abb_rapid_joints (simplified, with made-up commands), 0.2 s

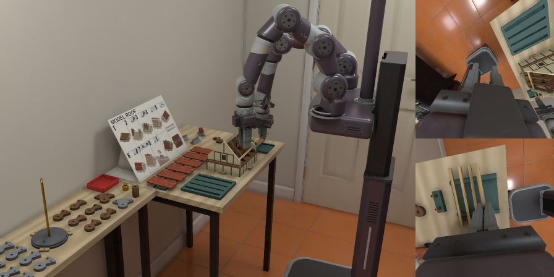R joints -9 45 44 81 -59 20 -21, 415 -197 80, 3 -29 -96, -100 3 -4, 7. L joints 30 19 23 116 0 24 13, 331 346 259, -3 -2 -100, 68 -73 -1, 28. Torso joints 852. Base. Camera -182 1937 948, 36 -86 -37, -92 -39 0
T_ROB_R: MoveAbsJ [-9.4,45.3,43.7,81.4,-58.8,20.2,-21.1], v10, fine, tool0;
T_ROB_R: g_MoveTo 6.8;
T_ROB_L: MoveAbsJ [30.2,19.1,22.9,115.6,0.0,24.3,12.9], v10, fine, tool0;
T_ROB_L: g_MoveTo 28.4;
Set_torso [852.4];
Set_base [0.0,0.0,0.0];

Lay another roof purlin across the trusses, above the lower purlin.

T_ROB_R: MoveAbsJ [-14.8,35.9,44.9,87.6,-57.6,19.8,-18.8], v300, fine, tool0;
T_ROB_R: g_MoveTo 0.0;
T_ROB_L: MoveAbsJ [30.2,19.1,22.9,115.6,0.1,24.3,12.9], v10, fine, tool0;
Set_base [0.1,0.0,0.0];
